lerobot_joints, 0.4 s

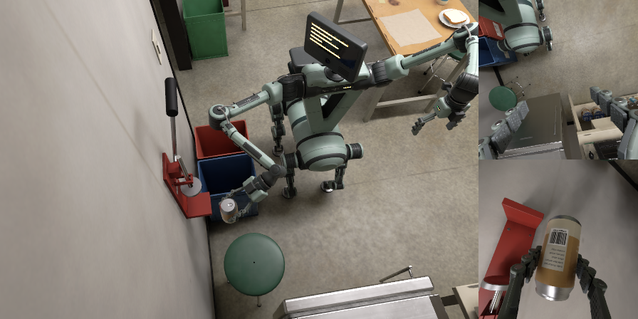R joints 112 67 -106 104 -141 105 -84, 584 -549 946, 30 -82 -49, 94 34 0, 63. L joints 158 35 -129 86 -40 103 -142, 467 215 1115, 0 0 -100, 0 100 0, 116. Torso joints 241. Camera 1014 -516 2095, -49 3 -87, 15 99 -5
{"right_j1.pos": 111.8, "right_j2.pos": 67.2, "right_j3.pos": -106.2, "right_j4.pos": 103.9, "right_j5.pos": -141.4, "right_j6.pos": 104.6, "right_j7.pos": -83.9, "right_grip.pos": 54, "left_j1.pos": 158.2, "left_j2.pos": 35.2, "left_j3.pos": -129.3, "left_j4.pos": 86.3, "left_j5.pos": -40.1, "left_j6.pos": 103.2, "left_j7.pos": -142.5, "left_grip.pos": 100, "t1.pos": 240.5}

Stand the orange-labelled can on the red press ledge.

{"right_j1.pos": 113.1, "right_j2.pos": 77.3, "right_j3.pos": -106.0, "right_j4.pos": 110.2, "right_j5.pos": -144.2, "right_j6.pos": 103.0, "right_j7.pos": -87.7, "right_grip.pos": 49, "left_j1.pos": 158.2, "left_j2.pos": 35.3, "left_j3.pos": -129.3, "left_j4.pos": 86.3, "left_j5.pos": -40.1, "left_j6.pos": 103.2, "left_j7.pos": -142.5, "left_grip.pos": 100, "t1.pos": 240.5}
